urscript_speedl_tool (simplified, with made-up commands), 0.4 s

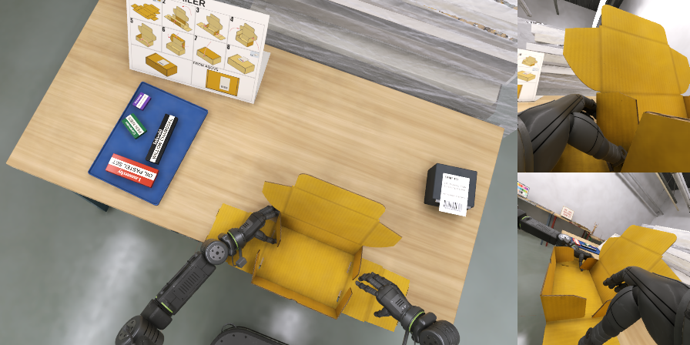R 296 1246 24, -40 91 12, -48 -32 82, 81, tips 13 -11 103, 18 86 105, 4 90 105, -11 90 102, -23 88 86. L 71 1343 224, 84 54 -1, -28 43 -86, 68, tips 23 -1 105, 16 -83 105, 3 -81 105, -11 -81 102, -23 -82 89. Base. Camera 2165, 1 96 28, 100 -1 0

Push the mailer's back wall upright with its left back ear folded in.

right: speedl(in_tool([0.022, 0.171, 0.036, 0.48, -0.27, -0.50]), a=5)
right: rq_move(1)
right: set_thumb([0.000, 0.000, 0.000])
right: set_index([0.000, 0.000, 0.000])
right: set_middle([0.000, 0.000, 0.000])
right: set_ring([0.000, 0.000, 0.000])
right: set_little([0.000, 0.000, 0.000])
left: speedl(in_tool([-0.001, 0.000, 0.000, 0.00, 0.00, 0.00]), a=5)
left: rq_move(19)
left: set_thumb([0.000, 0.000, 0.000])
left: set_index([0.000, 0.000, 0.000])
left: set_middle([0.000, 0.000, 0.000])
left: set_ring([0.000, 0.000, 0.000])
left: set_little([0.000, 0.000, 0.000])
set_base([0.000, 0.000, 0.000])
